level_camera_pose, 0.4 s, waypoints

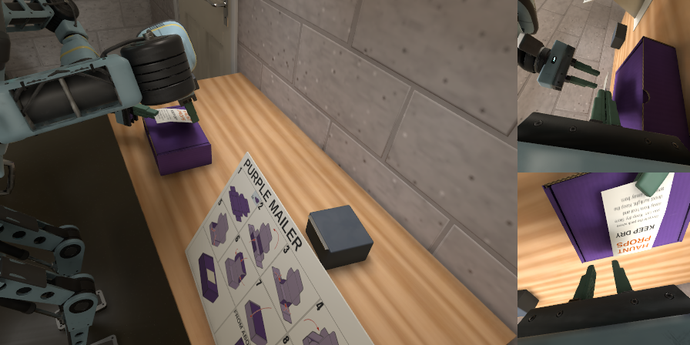R -161 527 819, 24 96 11, -41 0 91, 30. L -281 547 843, 95 5 -31, -6 100 -2, 0. Base. Camera 677, 4 67 74, 100 -6 0
R460632455524596511459500591030 L430637461595505469494600498000 B500500500

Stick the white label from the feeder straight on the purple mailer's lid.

R453642469524596512458499591030 L429644461595505468493600497000
